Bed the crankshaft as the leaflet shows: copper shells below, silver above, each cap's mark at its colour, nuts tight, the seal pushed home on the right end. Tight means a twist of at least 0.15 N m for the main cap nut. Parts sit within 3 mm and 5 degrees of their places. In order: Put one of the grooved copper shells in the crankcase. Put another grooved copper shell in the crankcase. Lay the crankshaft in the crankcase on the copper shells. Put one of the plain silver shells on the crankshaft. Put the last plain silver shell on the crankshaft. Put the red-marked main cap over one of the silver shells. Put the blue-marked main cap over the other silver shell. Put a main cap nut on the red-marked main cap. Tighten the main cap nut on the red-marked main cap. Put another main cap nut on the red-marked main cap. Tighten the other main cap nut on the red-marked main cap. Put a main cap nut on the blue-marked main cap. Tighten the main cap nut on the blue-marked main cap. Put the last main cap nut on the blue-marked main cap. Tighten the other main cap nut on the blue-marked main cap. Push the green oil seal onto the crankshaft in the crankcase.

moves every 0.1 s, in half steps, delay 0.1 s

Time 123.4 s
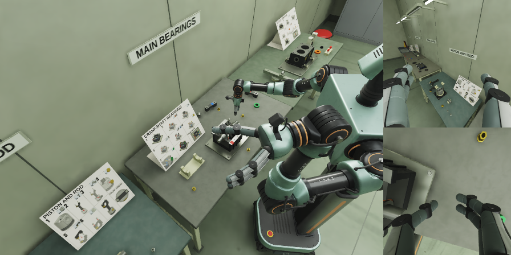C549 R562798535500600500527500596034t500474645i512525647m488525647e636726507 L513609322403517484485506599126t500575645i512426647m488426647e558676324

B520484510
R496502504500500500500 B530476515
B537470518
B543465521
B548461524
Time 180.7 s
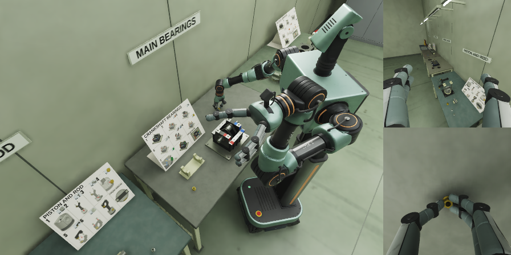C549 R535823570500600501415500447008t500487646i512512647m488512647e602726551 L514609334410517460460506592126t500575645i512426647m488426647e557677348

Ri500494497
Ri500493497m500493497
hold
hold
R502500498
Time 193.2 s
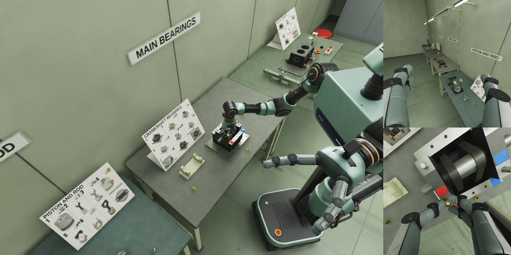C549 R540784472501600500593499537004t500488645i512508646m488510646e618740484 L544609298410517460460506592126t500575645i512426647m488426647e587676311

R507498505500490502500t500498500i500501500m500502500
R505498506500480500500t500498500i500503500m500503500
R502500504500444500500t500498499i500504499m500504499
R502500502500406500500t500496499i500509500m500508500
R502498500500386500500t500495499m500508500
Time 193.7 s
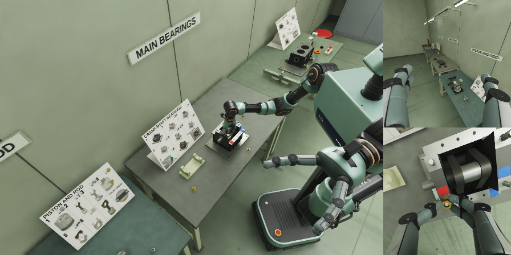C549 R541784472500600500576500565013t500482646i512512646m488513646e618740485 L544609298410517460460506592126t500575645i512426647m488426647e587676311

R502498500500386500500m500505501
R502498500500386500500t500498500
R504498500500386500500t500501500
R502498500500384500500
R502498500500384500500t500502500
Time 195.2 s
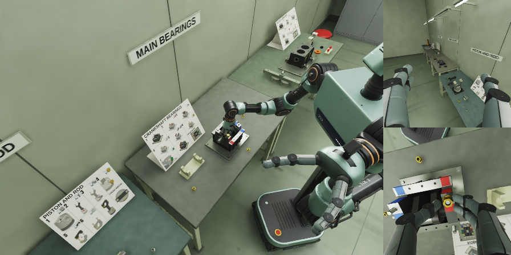C549 R541784472500600500431500427022t500480645i512519646m488520647e619740485 L544609298410517460460506592126t500575645i512426647m488426647e587676311

R502498500500384500500
R502498500500384500500
R502498500500386500500
R502498500500384500500
R502498500500384500500
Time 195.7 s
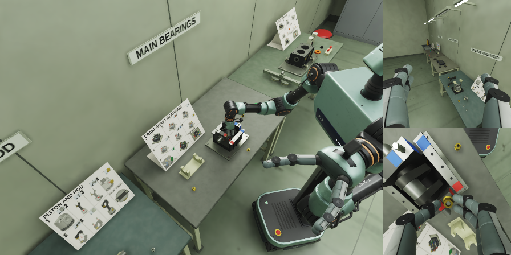C549 R541784472500600500532500405022t500480645i512519646m488520647e619740485 L544609298410517460460506592126t500575645i512426647m488426647e587676311

R502498502500386500500
R504500502500386500500
R506502503500390500500
R504500502500432500500
R502498502500476502500
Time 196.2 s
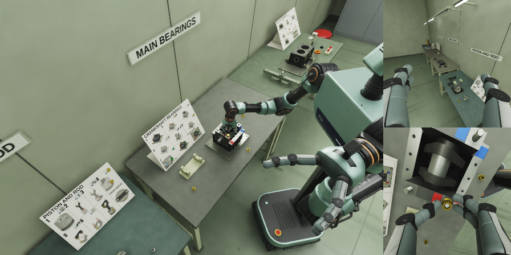C549 R541785473500600500598500478022t500480645i512519646m488520647e619740486 L544609298410517460460506592126t500575645i512426647m488426647e587676311

R502498500
hold
R502498498500508500500t500503500i500496500m500495499
R500498496500548500500t500504500m500494499
R497498492500584500500t500504500i500496500
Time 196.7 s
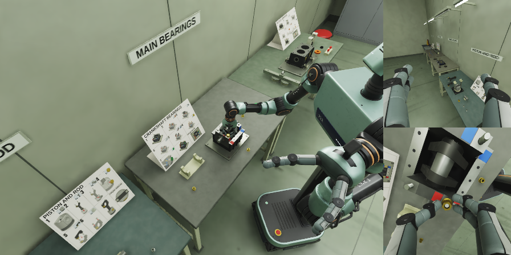C549 R541785472499600500597501477019t500481645i512517646m488517647e619740486 L544609298410517460460506592126t500575645i512426647m488426647e587676311

R499496494500576500500t500504500i500496500m500495500
R502496498500550500500t500504500
R502498500500550500500t500506498i500496499m500497499
R502498502500566500500t500513494i500491496m500492496
R504498500500588500500t500515492i500488494m500490495
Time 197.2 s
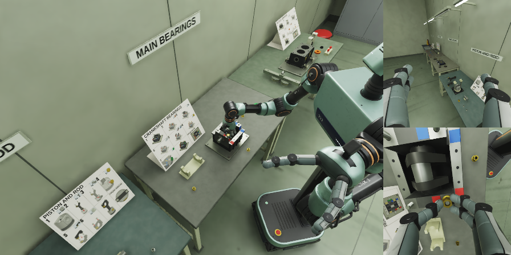C549 R540785472500600500564500424010t500485645i512513647m488511646e618740484 L544609298410517460460506592126t500575645i512426647m488426647e587676311

R504498500500604500500t500511495i500491496m500494497
R504498500500614500500t500513494i500490496m500493497
R504498500500614500500t500517492i500487495m500490496
R504498498500612500500t500520489i500484493m500487494
R504498498500612500500
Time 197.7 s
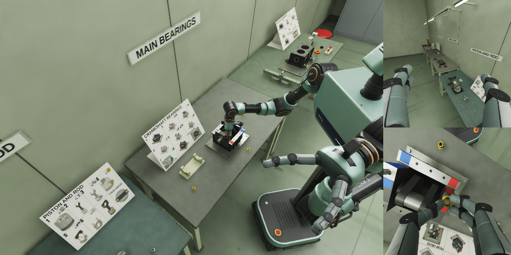C549 R540785472500600500472500404008t500486644i512513646m488510645e618740484 L544609298410517460460506592126t500575645i512426647m488426647e587676311

R504496498500614500500t500521489i500483492m500486494
R504496496500616502500t500522489i500482492
R502498496500614502500
R502498496498614500500
R500496496498614500500
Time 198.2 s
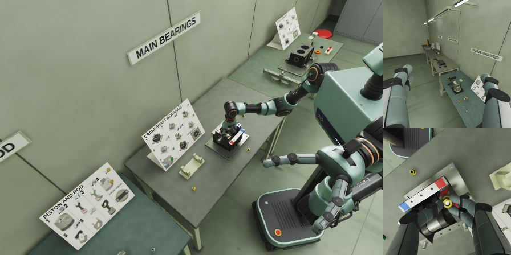C549 R541785472499600500403500477007t500486644i512513646m488510645e619740485 L544609298410517460460506592126t500575645i512426647m488426647e587676311

R500496496500614500500
R500498496500612500500t500521490i500483493
R498498496498614500500
R498496496498612500500
R498498496500612502500
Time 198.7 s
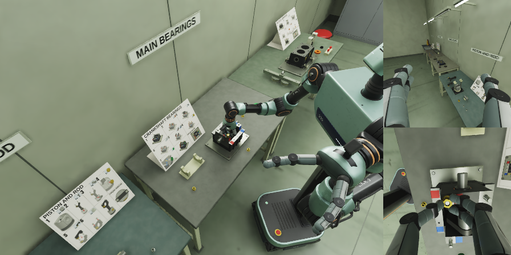C549 R541785472500600500433500574008t500486644i512512646m488510645e619740485 L544609298410517460460506592126t500575645i512426647m488426647e587677311

R496498498500614502500t500519491i500484493m500488494
R496498498498612502500
R496498500498614502500t500518492m500488495
R496498500498612502500i500485494
R496498502498612500500
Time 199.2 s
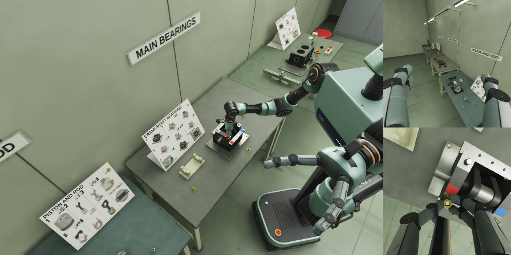C549 R541785471500600500533500595008t500486645i512513646m488510645e619740484 L544609297410517460460506592126t500575645i512426647m488426647e587677311

R498498502500612500500
R498498502500608502500t500516493i500486494m500489495
R500498502500570502500t500515493m500490495
R500498504500528502500t500514493
Ri500487495m500491496
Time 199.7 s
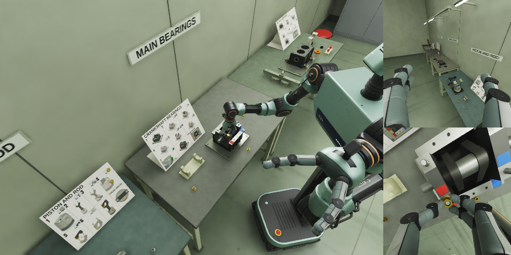C549 R541785471500600500592500539008t500487645i512513646m488510645e618740484 L544609297410517460460506592126t500575645i512426647m488426647e587677311

Rt500514494
Rt500511495i500489496m500492497
R500498504500496500500t500504499i500496499m500497499
R500498504500494500500t500499500i500501500m500501500
R500498504500492502500t500498500i500502500m500502500
R500498504500484502500t500497500i500503500m500504500
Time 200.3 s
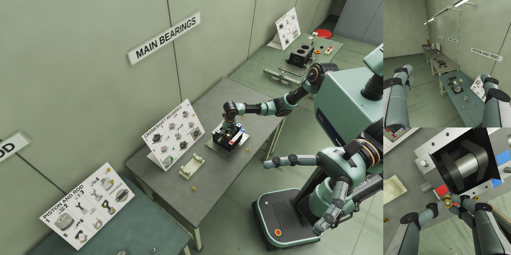C549 R541785471500600500592500540009t500486645i512514647m488511646e618740484 L544609297410517460460506592126t500575645i512426647m488426647e587676311

R502498502500448500500t500497500i500503500m500504500
R502498500500412500500
R502498500500392500500
R502498500500388500500
R502498500500388500500t500499500i500501500m500502500
